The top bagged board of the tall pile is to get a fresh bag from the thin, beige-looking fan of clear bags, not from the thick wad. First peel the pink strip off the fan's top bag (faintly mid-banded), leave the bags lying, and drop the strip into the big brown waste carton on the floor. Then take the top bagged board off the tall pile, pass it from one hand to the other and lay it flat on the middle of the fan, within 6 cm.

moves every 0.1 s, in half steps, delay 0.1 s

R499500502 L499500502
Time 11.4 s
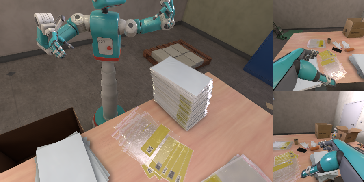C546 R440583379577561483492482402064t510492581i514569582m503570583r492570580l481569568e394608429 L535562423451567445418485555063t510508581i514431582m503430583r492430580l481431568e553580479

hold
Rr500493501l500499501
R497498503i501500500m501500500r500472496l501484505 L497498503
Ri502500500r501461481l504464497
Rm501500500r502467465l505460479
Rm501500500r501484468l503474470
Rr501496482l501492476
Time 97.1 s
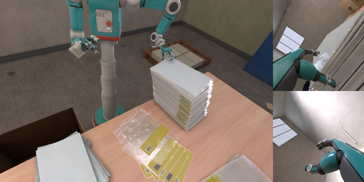C546 R467582390577504437503400498047t509503582i516559582m504559583r494526544l486526539e422609460 L561628449529585456453553570063t510508581i516432583m505430583r494474544l486475539e555558480

hold
hold
hold
L499500502
L499504502
L497506503
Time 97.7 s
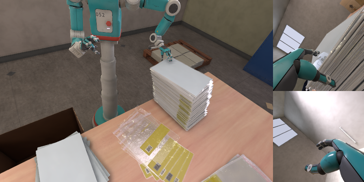C546 R467582390577504437503400498047t509503582i516559582m504559583r494526544l486526539e422609460 L560629448530585456451553569063t510508581i516432583m505430583r494474544l486475539e555560479

L497506503
L498506501
L499506502
L499506502
L497506503
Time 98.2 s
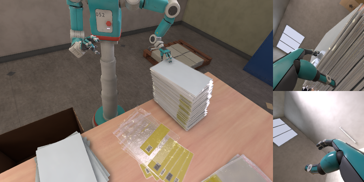C546 R467582390577504437503400498047t509503582i516559582m504559583r494526544l486526539e422609460 L560631448530585456451553569063t510508581i516432583m505430583r494474544l486475539e555562477

L499504502
L499504502
L496506501
L496506501i500498499
L498506501
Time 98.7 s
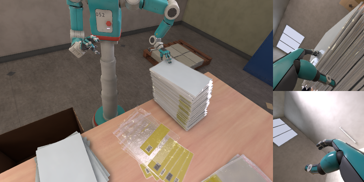C546 R467582390577504437503400498047t509503582i516559582m504559583r494526544l486526539e422609460 L560632448530585456451553569063t510508581i516431582m505429583r494474544l486475539e555563475

L499498502m500501500
hold
Lm499502500
hold
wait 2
L494498506i500498499
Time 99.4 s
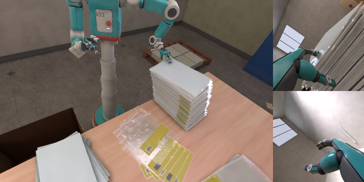C546 R467582390577504437503400498047t509503582i516559582m504559583r494526544l486526539e422609460 L560632448530585456451553569063t510508581i516431582m504430582r494474544l486475539e555563475

L490498509m500502501
L484498515
L479498519
L475500522m501501500
L475500522i500499499
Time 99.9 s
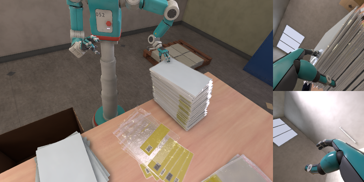C546 R467582390577504437503400498047t509503582i516559582m504559583r494526544l486526539e422609460 L558632451530585456451553569063t510508581i516431582m504431583r494474544l486475539e555564475

L479500521
L482498518
L489498512
Le500498506
Lm499500500
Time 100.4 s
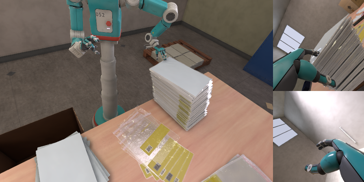C546 R467582390577504437503400498047t509503582i516559582m504559583r494526544l486526539e422609460 L553632455530585456451553569063t510508581i515432583m505431583r494474544l486475539e554567474

Li500497499
hold
L498498501
L500494500i500499500
L508490493i500501500m501500500
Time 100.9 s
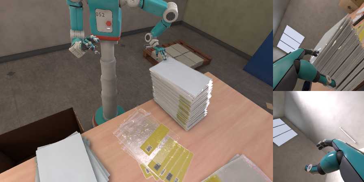C546 R467582390577504437503400498047t509503582i516559582m504559583r494526544l486526539e422609460 L553632455530585456451553569063t510508581i515430582m504430583r494474544l486475539e554567475

L518488484
L524490476
L527496473
L523502478
L513504488
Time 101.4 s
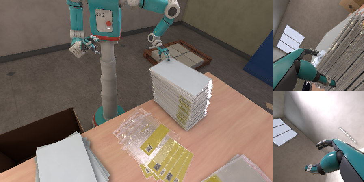C546 R467582390577504437503400498047t509503582i516559582m504559583r494526544l486526539e422609460 L558630450530585456451553569063t510508581i515431582m505431583r494474544l486475539e555562477

L505502494
hold
L499500502
hold
hold
hold
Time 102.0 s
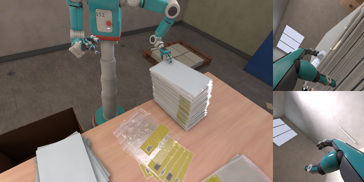C546 R467582390577504437503400498047t509503582i516559582m504559583r494526544l486526539e422609460 L561631448530585456451553569063t510508581i515431582m505431583r494474544l486475539e555562476

L496500501
L496502501
L499504502
L499504502
L499504502
hold
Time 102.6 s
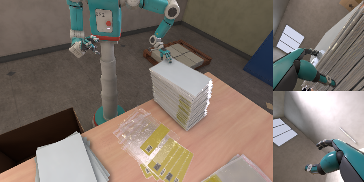C546 R467582390577504437503400498047t509503582i516559582m504559583r494526544l486526539e422609460 L560632448530585456451553569063t510508581i515431582m505430583r494474544l486475539e555563476

L499504502m499500500
hold
L496504501
L496506501m500502501
L498506501
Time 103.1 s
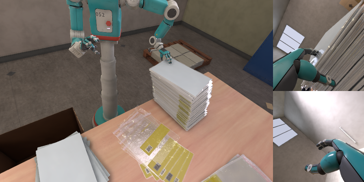C546 R467582390577504437503400498047t509503582i516559582m504559583r494526544l486526539e423609460 L560633448530585456451553569063t510508581i515429581m504428582r494474544l486475539e555564475

L499496502m500503501
Li501502501
Li501503501m500504501
Li500504501m500504501
Li500504501m500504501
Li499504501
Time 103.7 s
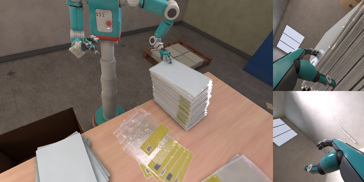C546 R467582390577504437503400498047t509503582i516559582m504559583r494526544l486526539e423609460 L560633448530585456451553569063t510508581i516431582m504429583r494474544l486475539e555564475

L495500504i499505501
L492500507i499506501m500504500
L487500512i500506501
L481500518i500506502
L477502522i500507502
L476502524i500508502
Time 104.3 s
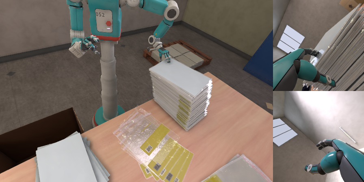C546 R467582390577504437503400498047t509503582i516559582m504559583r494526544l486526539e423609460 L558632450530585456451553569063t510508581i515433582m504432583r494474544l486475539e554565475

L478500523502500499500m500501501
L479500519
L484502515i499507501
Li499507501m499500500
Lm500499500
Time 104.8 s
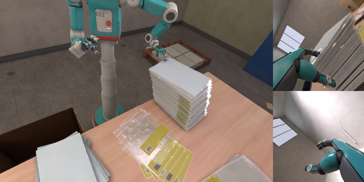C546 R467582390577504437503400498047t509503582i516559582m504559583r494526544l486526539e423609460 L554632455530585456451553569063t510508581i516435583m504432583r494474544l486475539e554567475

hold
hold
L499496502
L499488502t500498501i500509502m500502500
L498472501
L501458498t500495501i500503501m500504500
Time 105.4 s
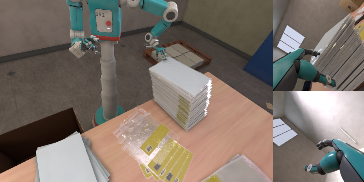C546 R467582390577504437503400498047t509503582i516559582m504559583r494526544l486526539e423609460 L553631455530585457451553570062t510507581i515439584m504432583r494474544l486475539e554566475

L506442492t500495501i500494499
L510434486t500495500i501491498m500504499e498424528
L520438475500498500500m500504499
L530450462500496500500t500493499i500495498m500504499
L542462447500494500500t500498499m500505500
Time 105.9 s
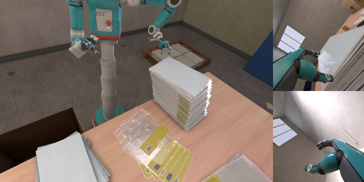C546 R467582390577504437503400498047t509503582i516559582m504559583r494526544l486526539e423608460 L557616450530585457450552569054t510500582i516435584m504437582r494474544l486475539e554550482

L550470439500492500500t500496500m500505501
L555474433500492500500t500495500m500505501
L554476431500492500500t500494500m500505500
L554478429500492500500m500505500
L554478429501492502500t500496500m500505500
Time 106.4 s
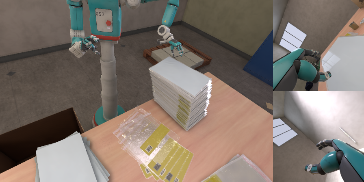C546 R467582390577504437503400498047t509503582i516559582m504559583r494526544l486526539e423608460 L571609433533586460446552566043t510493582i515434583m504445583r494474544l486475539e553543484

L554476431501490502500t500496500m500505500
L552476432500490500500t500491500m500505500
L552478432500492500500t500496500m500505500
L554478431502492499500t500492500m500505500
L554478431502492499500t500497500m500505500
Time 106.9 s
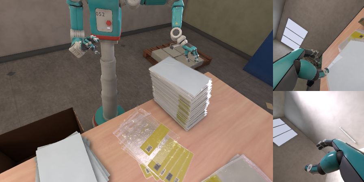C546 R467582390577504437503400498047t509503582i516559582m504559583r494526544l486526539e423608460 L586604414535586463440550562033t510485582i515433583m504453583r494474544l486475539e554548479

L552478432500492500500t500494500m500505500
L548478439500492500500m500505500
L541480450500494500500m500506500
L529486464500496500500t500496500
L516492478t500499499i501500500m500501499
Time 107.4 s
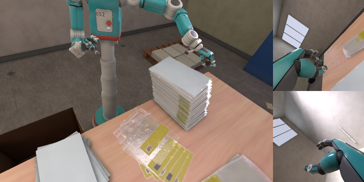C546 R467582390577504437503400498047t509503582i516559582m504559583r494526544l486526539e423609460 L599599397536587466436549558022t510479582i515432583m504461583r494474544l486475539e554560468

L506494492501498498500t500493498i500504501m500503498r500500499l500499499
Lt500498500i500503500m500501500r499500500l500499500
Lm500500501r499500500
Li500498499r500500501l500500501
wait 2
Lt500501500i500496499
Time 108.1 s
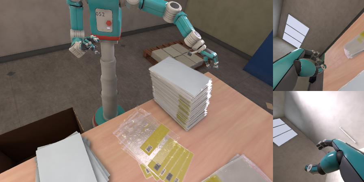C546 R467582390577504437503400498047t509503582i516559582m504559583r494526544l486526539e423609460 L601598395537587467435550558015t510475582i515438584m504462583r493474544l486474540e553563464

L495498506t500495498m500503498r500500499l500500499
Lt499500500m500500499l501500500
L495498506t500501500i501499499
Lm500499501
hold
hold
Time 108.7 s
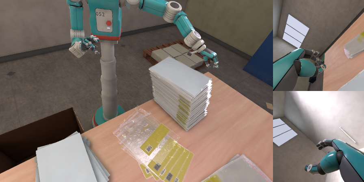C546 R467582390577504437503400498047t509503582i516559582m504559583r494526544l486526539e423609460 L601598395537587467435550558016t510476582i516437584m504463582r493474543l486474539e554563465

hold
Lt500499500i500495499m500501500
Lt501493497i500498499m500504498r500500499l500500499
Lt501491497i499500500m500505498r500500498l500500498
hold
R497502503e496506495 L495502504m500502499r500500498l500500498e499512498
R497512503e487516491 L495512504r500500498e499524498
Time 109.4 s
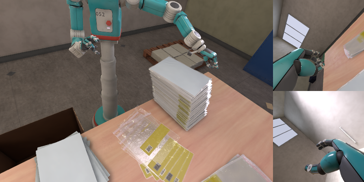C546 R467582390577504437503400498047t509503582i516559582m504559583r494526544l486526539e423609460 L601598395537587467435550558008t511469580i515437584m504466581r493474542l486474538e554563465

R499528502e482528489 L497528503i501500500l500500498e499540498
R498542501e483536491 L497540503r500500498e499552496
R496554501e487540491 L497552503e497558497
R497552503e489540493 L497552505r500500498l500500498e497556497
R499542502e492540494 L495544506e499550498
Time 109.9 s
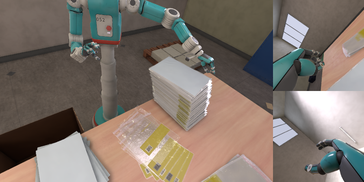C546 R467591390577504437503400498047t509503582i516559582m504559583r494526544l486526539e418616459 L601607395537587467435550558007t511469580i516438584m504466581r494474539l486474535e553573465

R499540502e491540492 L495540506r500499499l500499499e499548498
R497540503e491540492 L497538503e499548498
R497540503e491540492 L497538503e499550498
R497540503e491540492 L497538503r500499499e499550498
R499532502e488538489 L495534506e500546500
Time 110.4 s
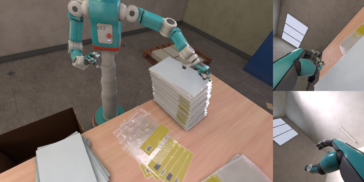C546 R467603390577504437503400498047t509503582i516559582m504559583r494526544l486526539e416627458 L601619395537587467435550558007t511469580i516438584m504466581r494473538l486473534e553585465

R499518502e488528487 L495518506e501534502
Re491512492 Lr500499500e500518500
hold
hold
hold
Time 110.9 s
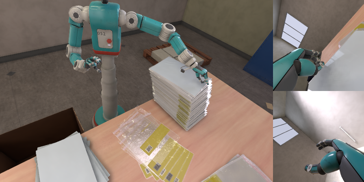C546 R467607390577504437503400498047t509503582i516559582m504559583r494526544l486526539e413633456 L601623395537587467435550558007t511469580i516438584m504466581r494472537l486473534e554591466

hold
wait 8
L497498503m500500499
L499498502t499511502i500503498m500492501r500502507l501501505
L501496502i500505498
L500496500t499512502i500506498m500492501r500501505
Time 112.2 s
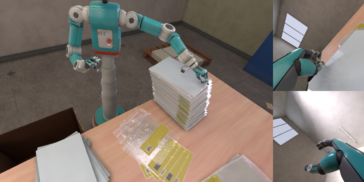C546 R467608390577504437503400498047t509503582i516559582m504559583r494526544l486526539e413633456 L601624395537587467435550558009t511470580i516439584m504464581r494472538l486473535e553592465

L500496500i500509499l500500502
L500496500t500505500i500510500m500496500
L500496500t500503500i500509500
hold
hold
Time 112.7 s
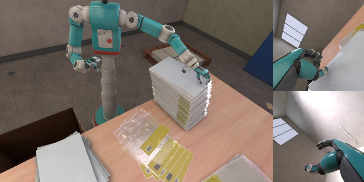C546 R467608390577504437503400498047t509503582i516559582m504559583r494526544l486526539e413633456 L602623394537587467435550558019t510483582i516452583m504455582r494473544l486474539e553593464

hold
L497498505
L497500505
L497502503
L495504504
hold
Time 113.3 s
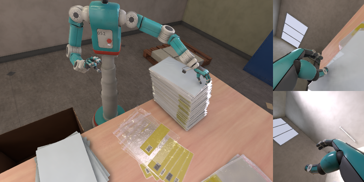C546 R467608390577504437503400498047t509503582i516559582m504559583r494526544l486526539e413633456 L602623394537587467435550558019t510484582i516454582m504454582r494473544l486474540e553594463

L497502505
L497502505
L495502504
L495504504
L497504503t500501501
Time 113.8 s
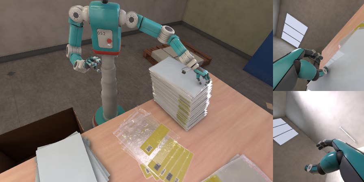C546 R467608390577504437503400498047t509503582i516559582m504559583r494526544l486526539e413633456 L602624394537587467435550558018t510483581i516454582m504454582r494473544l486474540e553594463

L497504505
L497496503t499503501
L497496503t499505501
hold
Lt499505501
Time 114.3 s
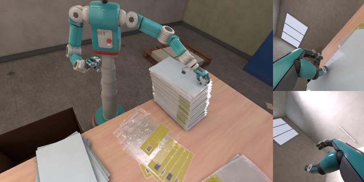C546 R467608390577504437503400498047t509503582i516559582m504559583r494526544l486526539e413633456 L602625394537587467435550558017t510481582i516454582m504454582r494473544l486474540e553594463

Lt499506501
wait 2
L499496502t500506501
L501492502
L507492496t500506500
L514492490
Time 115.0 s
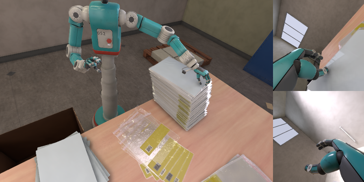C546 R467608390577504437503400498047t509503582i516559582m504559583r494526544l486526539e413633456 L602624394537587467435550558020t510484583i516454582m504454582r494473544l486474540e553594463

L518494482
L517498480t500499500
L514502485t500496500
L508504491t500496500
L500504500t500497500
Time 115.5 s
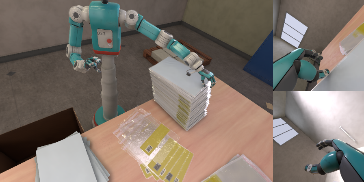C546 R467608390577504437503400498047t509503582i516559582m504559583r494526544l486526539e413633456 L607624389537587467435549558022t510487582i516454582m504454582r494473544l486474540e548596452

L494504508
L488502516
L481500518
L477498522
L475498522
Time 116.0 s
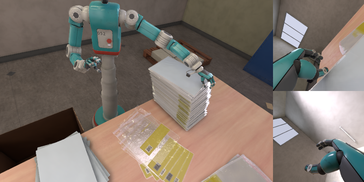C546 R467608390577504437503400498047t509503582i516559582m504559583r494526544l486526539e413633456 L607625390537587467435550558019t510483582i516454582m504454582r494473544l486474540e549597454

L475498522
L475498522
L478498523
L477498522
L481498518
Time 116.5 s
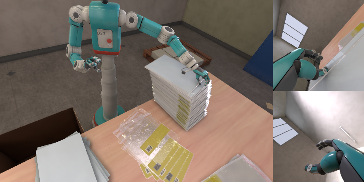C546 R467608390577503437503400498047t509503582i516559582m504559583r494526544l486526539e413633456 L602625395537587467435550558019t510483582i516454582m504454582r494473544l486474540e553594464

L486498515
L490498509
hold
hold
hold
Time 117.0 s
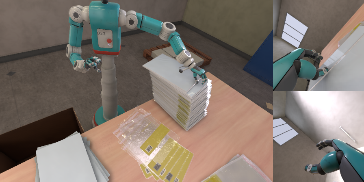C546 R467608390577504437503400498047t509503582i516559582m504559583r494526544l486526539e413633456 L599625397537587467435550558019t510483582i516454582m504454582r494473544l486474540e554591467

R497494503 L495494506
R497482503e496482495 L495482506e500488500
R499468502e496462493 L497466505e498478501
R499454502e496450493 L497452505e496472501
R497444505e493448492 L495442506e497468503
R497446503e496450493 L495444506e497468503
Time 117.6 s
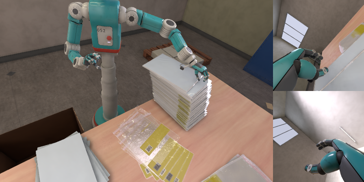C546 R467601390577503437503400498047t509503582i516559582m504559583r494526544l486526539e412626456 L599619397537587467435550558019t510483582i516454582m504454582r494473544l486474540e554586468

R497450503e498452494 L495450506e496472501
R499454502e500454494 L497454505e496474499
R499458502e501454496 L497458505e496476499
R497458503e499454496 L495456506e496478499
R497460503e499454496 L495458506e493482498
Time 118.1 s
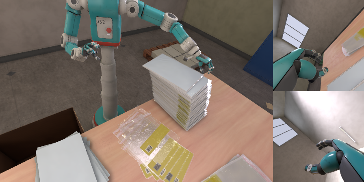C546 R467589390577504437503400498047t509503582i516559582m504559583r494526544l486526539e411614455 L599606397537587467435550558019t510483582i516454582m504454582r494473544l486474540e553577468

R497470503e501456498 L495468506e490490495
Re501472498 Le489502493
R499496502
hold
hold
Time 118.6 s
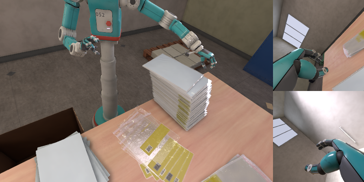C546 R467583390577504437503400498047t509503582i516559582m504559583r494526544l486526539e410605455 L599600397537587467435550558019t510483582i516454582m504454582r494473544l486474540e551575468

hold
hold
L489498512
L481502520498502499500t500501500i500499501
L465508536495504497500
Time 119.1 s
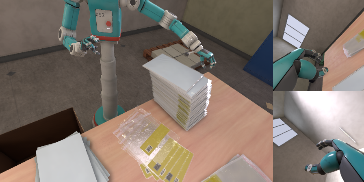C546 R467583390577504437503400498047t509503582i516559582m504559583r494526544l486526539e410605455 L598600398537587467435550558019t510483582i516454582m504454582r494473544l486474540e551575469

R497498503 L451512553494504495500t500502500i500499500m500498500
L441514566494504494500
L435516574491506492500t500502500i500499500
L432516577491506492500
L432516577491506492500t500502500i500498500m500499501
